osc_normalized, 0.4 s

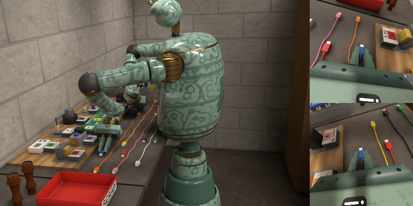R 320 -300 20, -2 -82 -57, -100 2 0, 15. L 337 316 19, 4 82 -58, 100 -4 1, 15. Base. Camera -165 1532 641, 20 -93 -31, -98 -20 -4

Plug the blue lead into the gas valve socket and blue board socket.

[0.075, 0.181, 0.496, 0.286, -0.006, 0.006, 1.00, 0.058, -0.074, 0.343, -0.276, 0.007, 0.010, 1.00, 0.002, 0.000, -0.001]
